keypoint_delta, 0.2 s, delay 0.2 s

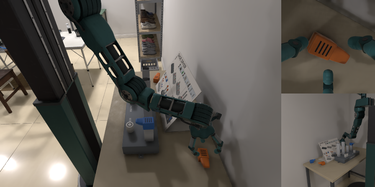R 243 613 378, 26 94 -20, -10 -18 -98, 69, tips 0 -43 153, 37 21 153, -37 21 152. Base. Camera 689, -3 62 78, 100 6 0

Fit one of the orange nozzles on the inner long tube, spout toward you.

R499504500502501503500499494t500500500i500500500m500500500 B500500500
